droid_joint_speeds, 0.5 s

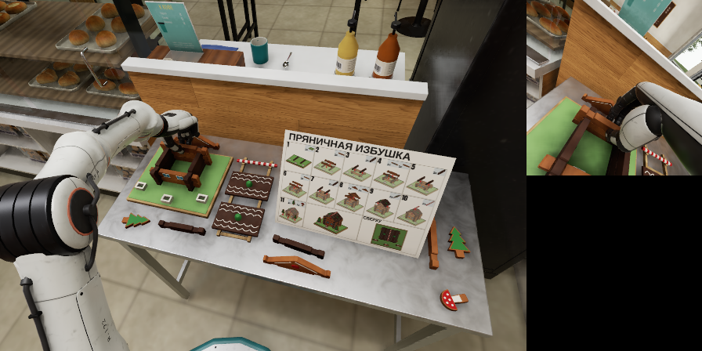R joints -6 34 86 -42 31 43, 810 47 103, 5 0 -100, 95 -31 4, 11, tips 21 50 176, 34 83 177, 9 83 177, -14 61 79, -31 60 72. Torso joints 528. Base. Camera 95 -279 837, 60 5 -80, -3 -100 -9

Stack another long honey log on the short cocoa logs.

[0.00, 0.00, 0.00, 0.00, 0.00, 0.00, 0.87, 0.000, -0.022, 0.004, 0.002, 0.019, 0.004, 0.000, 0.014, 0.004, 0.000, 0.000, 0.000, 0.000, 0.000, 0.000, 0.000, 0.000, 0.000, 0.000]
